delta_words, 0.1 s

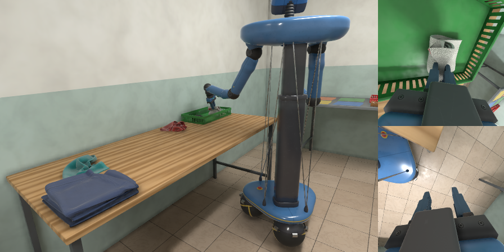R 886 415 2018, -3 99 15, 9 -15 98, 50. L 221 410 2204, 26 91 31, 58 -41 71, 14. Base. Camera 505, -1 26 97, 100 5 0

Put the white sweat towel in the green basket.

R right 0 L left 8 down 15 near 9 tipaway 2 tipright 1 close 7 B500500500
